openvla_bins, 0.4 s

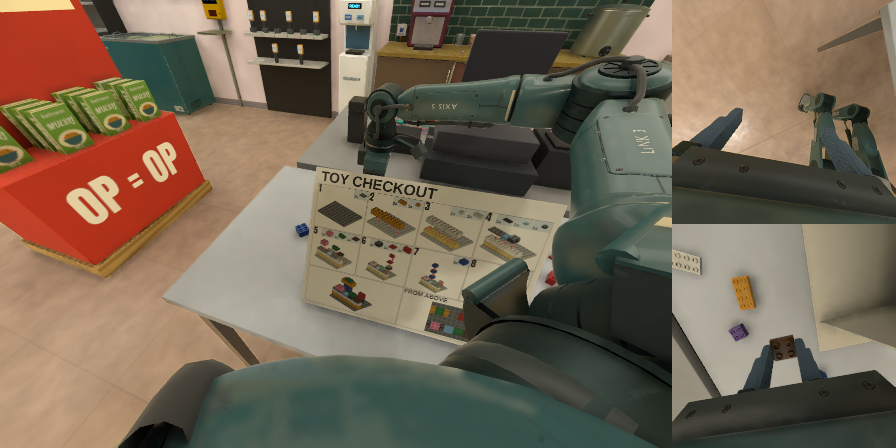R 95 -83 594, 0 71 70, -29 67 -68, 31. L -462 230 130, 0 71 70, 88 -33 34, 110. Base. Head -29 45. Camera 503, 0 -71 -70

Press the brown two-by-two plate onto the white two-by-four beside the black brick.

128 128 128 128 128 128 0 128 128 128 128 128 128 255 140 129 98 128 128
